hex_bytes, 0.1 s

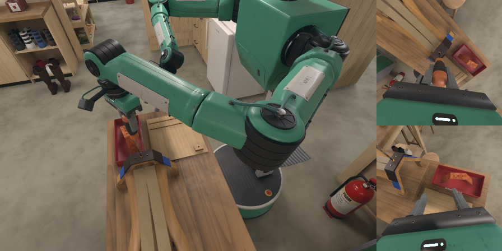R -172 561 653, -47 77 -44, -69 1 73, 66. L -186 432 416, 1 100 0, -73 1 69, 29. Base. Camera 798, -2 73 68, 100 3 0

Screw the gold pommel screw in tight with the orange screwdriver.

8008008008008008006737FE7F98007E4816A98E05800800800
